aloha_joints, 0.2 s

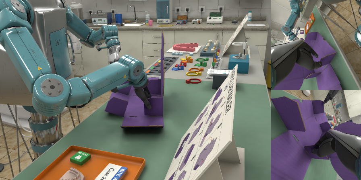R joints 38 35 -47 101 61 -59 -53, 477 -110 887, 35 -1 -94, 3 100 0, 0, tips 15 39 124, 17 51 125, 7 44 63. L joints 28 50 -43 134 57 -64 -35, 353 125 946, 35 0 -94, 0 100 0, 10, tips 15 -29 124, 15 -64 125, 6 -44 74. Torso joints 360. Base. Camera 468 -1057 1300, -4 94 -34, 100 3 -5
[0.490, 0.873, -0.759, 2.344, 0.989, -1.123, -0.612, 0.11, 0.015, -0.029, 0.124, 0.015, -0.064, 0.125, 0.006, -0.044, 0.074, 0.658, 0.608, -0.818, 1.767, 1.068, -1.032, -0.929, 0.00, 0.015, 0.039, 0.124, 0.017, 0.051, 0.125, 0.007, 0.044, 0.063, 0.360, 0.000, 0.000, 0.000]

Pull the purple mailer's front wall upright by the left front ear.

[0.476, 0.864, -0.773, 2.297, 0.980, -1.090, -0.650, 0.10, 0.015, -0.030, 0.124, 0.015, -0.063, 0.125, 0.006, -0.044, 0.074, 0.661, 0.602, -0.823, 1.749, 1.073, -1.035, -0.938, 0.00, 0.019, 0.067, 0.111, 0.023, 0.023, 0.111, 0.007, 0.044, 0.063, 0.360, 0.000, 0.000, 0.000]
